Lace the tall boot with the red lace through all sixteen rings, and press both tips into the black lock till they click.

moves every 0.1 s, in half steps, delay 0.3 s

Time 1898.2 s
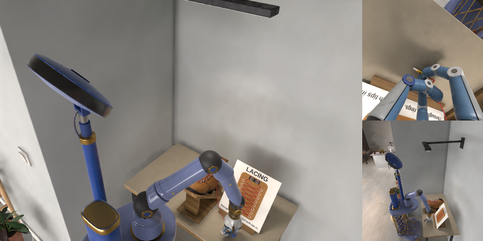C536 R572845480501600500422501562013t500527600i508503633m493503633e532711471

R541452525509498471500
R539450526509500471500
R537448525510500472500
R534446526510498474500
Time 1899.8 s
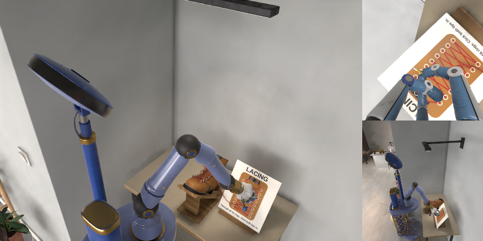C536 R600797502570567525437541566013t500527600i508503633m493503633e508691469

hold
R482496511507490508500
R465488524513480515500
R455482528518474519500
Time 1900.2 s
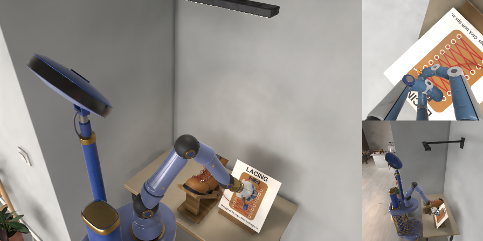C536 R600796503570566526437541566013t500527600i508503633m493503633e508691469

R450482532521472521500
R449480534521470521500
R450476532521470521500
R452472533524468520500
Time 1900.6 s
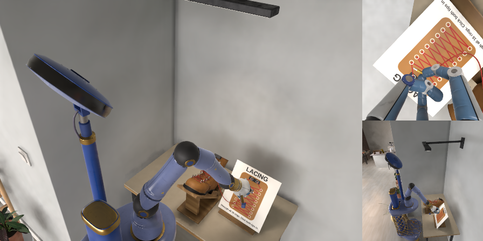C536 R591794508557570543423526559013t500527600i508503633m493503633e508691451

R455472532524468520500
R454474534524468520500
R455480537521470521500
R455488541517482521500
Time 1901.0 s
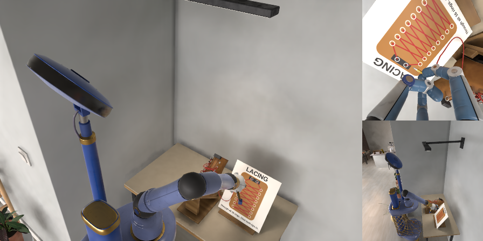C536 R578788517532568565409504541013t500527600i508503633m493503633e514706420

R456494548510494522500
R456496555505498522500
R459498552506500520500
R460500550504502520500
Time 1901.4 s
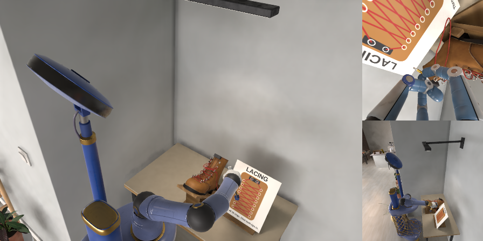C536 R568786527515565574406487531013t500527600i508503633m492503633e521720411

R458500549503502517500
R457502547502500510500
R458502540
R459502538
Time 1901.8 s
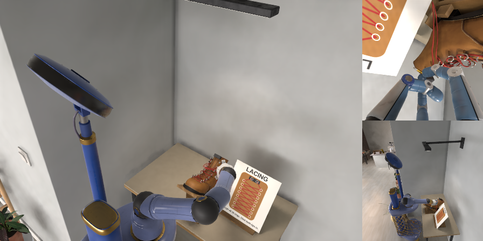C536 R561786536509564576409475532013t500527600i508503633m493503633e525718418

R461500537
R467498534503502499500
R471496531507504499500
R486492527518510495500
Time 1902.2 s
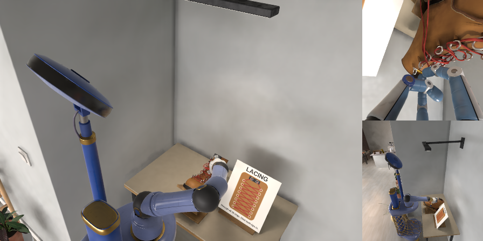C536 R551786546508564576409473531013t500527600i508503633m492503633e525711427

R501490522526518490500
R510488516527524488500
R513490510524528486500
R512498508516522490500
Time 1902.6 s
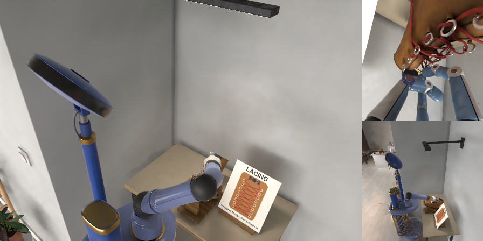C536 R549785551516554582410473535013t500527600i508503633m492503633e522705434

R511504505510514493500
hold
hold
hold
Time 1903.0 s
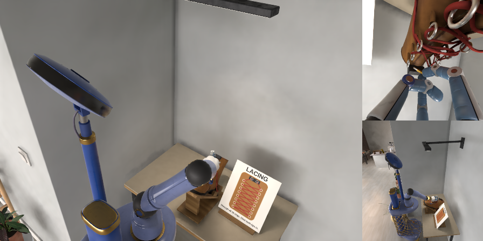C536 R552783553531542585414474544013t500527600i508503633m492503633e519700444

R500500500500502500500
hold
hold
hold
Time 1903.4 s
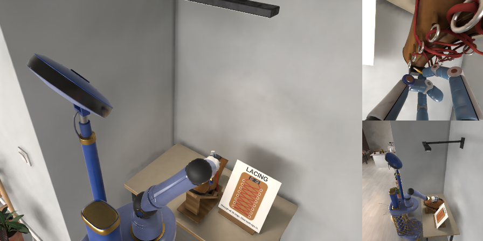C536 R552784553533541585415474545013t500527600i508503633m492503633e519699445

R503502497
R508504497
R510504498
R510504498
R508504497
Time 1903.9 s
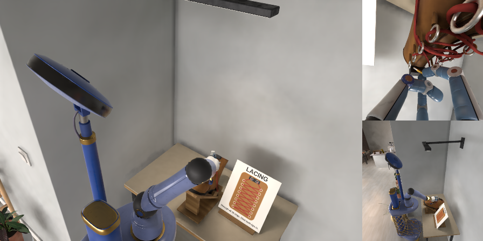C536 R553784553533541585415474546013t500527600i508503633m492503633e520700445

R507502499
R507502499
R505502498
R505502498
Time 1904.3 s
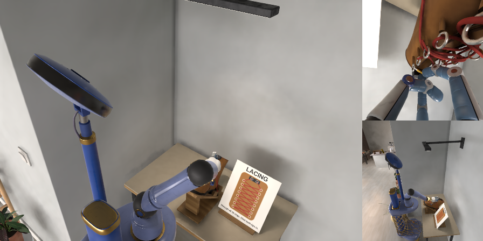C536 R555785552533541585415474546013t500527600i508503633m492503633e521701444

R505502498
R507502499
R507502499
R508504501
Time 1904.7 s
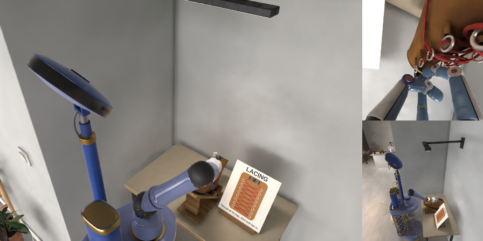C536 R556785552533541585415474546013t500527600i508503633m492503633e522702443

R507506503
R504502500t500499499
R504498500m502500499
R503496497t500500498
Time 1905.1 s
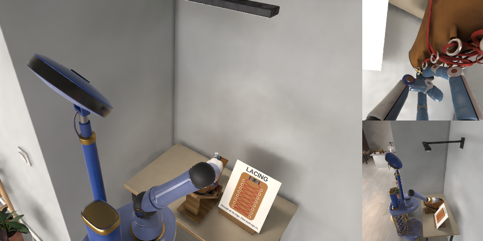C536 R557786552533541585415474546013t500527600i508503633m493503633e523703443

R503496497
hold
Rt500500501
Rt500500502
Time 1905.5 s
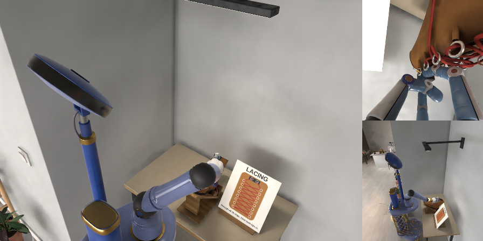C536 R558786551533541585415474546013t500527598i508503633m492503633e523703442

Rt500501502
hold
Rt500492511i497500499
Rt500465531i502503499m498503499
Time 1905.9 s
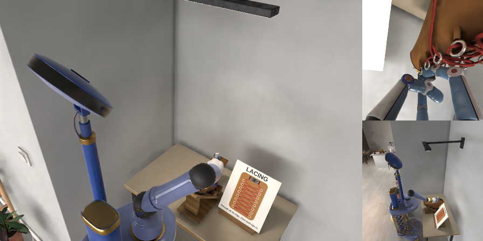C536 R558786551533541585415474546013t500527599i508503633m492503633e523703442

Rt500461530i507506499m492506499
Ri508507499m491507499
Ri505504499
R504502502t500483508i502501500m498502500
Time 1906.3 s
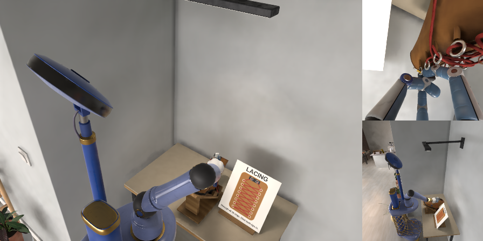C536 R558786551533541585415474546004t500510620i509505633m492504633e523703442

Rt500482509
Rt500480510i499499500m501499500
Rt500479511
R511504496t500478511
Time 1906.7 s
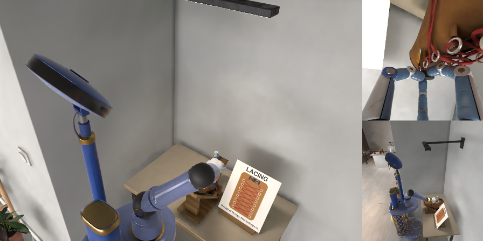C536 R557785552533541585415474545013t500493626i515509632m484510632e522702442

R511504494t500477512
R512502488t500476512
R510500483t500475513
R504496482t500478511
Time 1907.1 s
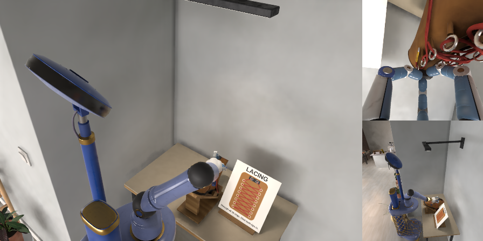C536 R556785552533541585415474545014t500489627i515509632m485509632e521702442

R492490483500498500500t500507498
R492490483t500516494
R496492485t500517493
R497496492
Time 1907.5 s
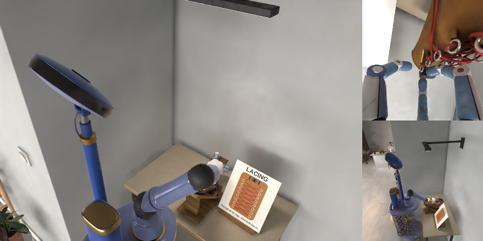C536 R557784548533542585415474546030t500465640i515508632m485509632e520701438

hold
hold
hold
R505502498498492510500t500504500i497498500m504498500
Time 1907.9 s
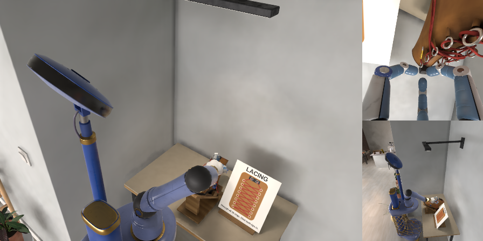C536 R556783546533542585415474546019t500482633i515508632m485509632e518701436

R509502495495484522500
R515502491494480528500t500499500i500500501m500499500
R518504490494478528500t500502498i496498498m503498498
R519506493493476530500t500501500i499499500m501499500e557644436
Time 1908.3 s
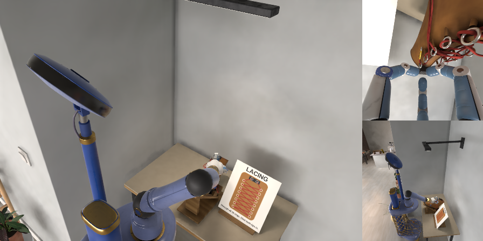C536 R556783546525545586415469541013t500486633i513507632m487508632e521707429

R518506495493476530500t500503499i497498498m503498499e550626468
R512506497493476530500t500504498i495497497m506497497e542600495
R512510499491478529500t500500501i500500501m500500501e539582515
R512514503492476532500t500501500i499499500m501500500e537568530
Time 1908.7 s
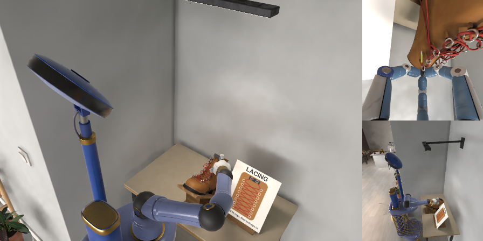C536 R560784544501552585417452530010t500487632i511506632m489506632e533734415

R512518508493476530500t500498502i503502503m497502503e536554542
R510522511491478529500t500499501i502501501m498501501e535548553
R507524514491478529500e534544561
R506524516491478529500
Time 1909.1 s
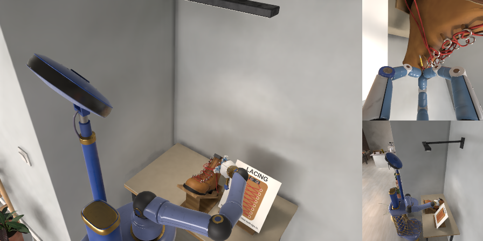C536 R562788544472554579427434518007t500488632i510505632m490506632e541749421

R507522514491478529500
R507520514493480525500
R506516511495484522500
R501510507497492512500
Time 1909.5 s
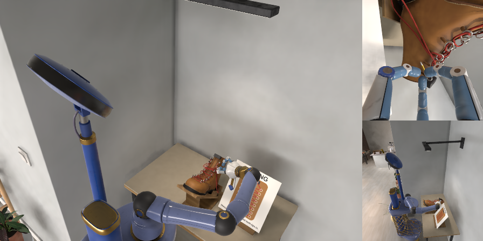C536 R563792546448549570441420512009t500487633i511506632m489506632e547758435

R499504502
hold
hold
Rt500504503
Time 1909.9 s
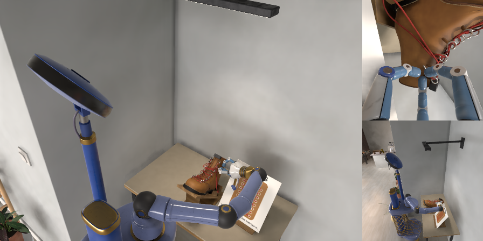C536 R563794547441546566446416510009t500487633i511506632m489506632e550761442

hold
hold
Rt500501501
hold
hold
